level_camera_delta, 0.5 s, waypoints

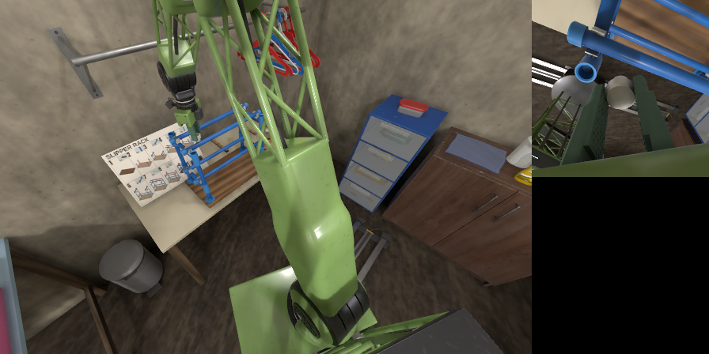R -274 497 645, 0 100 0, 14 0 99, 28. Base. Camera 890, 0 75 66, 100 0 0

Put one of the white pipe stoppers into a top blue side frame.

R500500500500500500472 B458587448
